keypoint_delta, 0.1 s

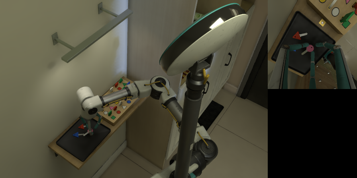R -191 1471 1016, 4 100 3, 88 -2 -47, 31, tips 0 -22 199, 18 10 199, -20 13 200. Base. Camera 1514, 2 74 67, 100 -3 0

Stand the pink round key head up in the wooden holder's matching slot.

R500497500504500498496500502t500502499i500500500m502498499 B500500500
